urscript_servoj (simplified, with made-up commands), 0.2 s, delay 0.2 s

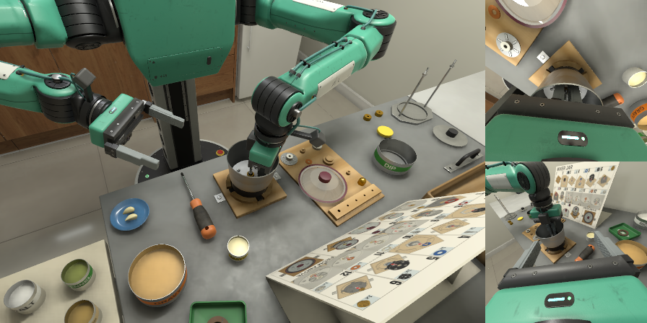R joints 127 72 -136 139 2 -13 -89, 507 -168 182, 63 73 -26, 76 -65 0, 110. L joints 94 21 -94 94 94 -87 -68, 581 25 62, -1 0 -100, 63 -78 0, 8. Torso joints 541. Base. Camera 906 -230 550, -58 35 -74, 46 89 6
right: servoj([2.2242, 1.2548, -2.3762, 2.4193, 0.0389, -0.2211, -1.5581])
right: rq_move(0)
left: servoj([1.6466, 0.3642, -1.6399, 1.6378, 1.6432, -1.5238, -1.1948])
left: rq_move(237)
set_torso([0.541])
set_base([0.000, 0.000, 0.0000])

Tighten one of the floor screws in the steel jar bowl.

right: servoj([2.2253, 1.2549, -2.3765, 2.4192, 0.0390, -0.2204, -1.5584])
left: servoj([1.6397, 0.3637, -1.6301, 1.6388, 1.6323, -1.5327, -1.3910])
left: rq_move(202)
set_base([0.000, 0.000, 0.0001])
